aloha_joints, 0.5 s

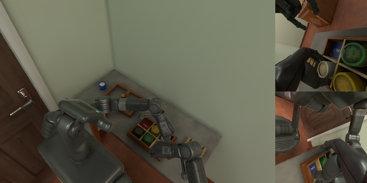R joints 38 53 -27 128 102 -89 -71, 314 -164 136, 24 18 -95, -58 81 0, 61, tips 15 8 124, 24 84 125, 6 85 126, -10 40 66, -22 39 60. L joints 61 9 -62 83 79 -73 -68, 453 -108 58, 26 -16 -95, 53 85 0, 47, tips 15 -14 124, 24 -77 125, 6 -76 126, -10 -43 56, -22 -42 51. Torso joints 256. Camera -45 -315 1072, 49 42 -76, 66 -75 1
[1.072, 0.157, -1.085, 1.444, 1.382, -1.266, -1.187, 0.49, 0.015, -0.014, 0.124, 0.024, -0.077, 0.125, 0.006, -0.076, 0.126, -0.010, -0.043, 0.056, -0.022, -0.042, 0.051, 0.663, 0.924, -0.477, 2.236, 1.781, -1.556, -1.244, 0.64, 0.015, 0.008, 0.124, 0.024, 0.084, 0.125, 0.006, 0.085, 0.126, -0.010, 0.040, 0.066, -0.022, 0.039, 0.060, 0.256]

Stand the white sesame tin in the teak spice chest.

[1.119, 0.162, -1.058, 1.487, 1.406, -1.313, -1.133, 0.61, 0.015, -0.008, 0.124, 0.024, -0.085, 0.126, 0.006, -0.085, 0.126, -0.010, -0.043, 0.059, -0.022, -0.041, 0.053, 0.664, 0.924, -0.476, 2.237, 1.782, -1.556, -1.243, 0.64, 0.015, 0.008, 0.124, 0.024, 0.085, 0.125, 0.006, 0.085, 0.126, -0.010, 0.040, 0.066, -0.021, 0.039, 0.060, 0.256]
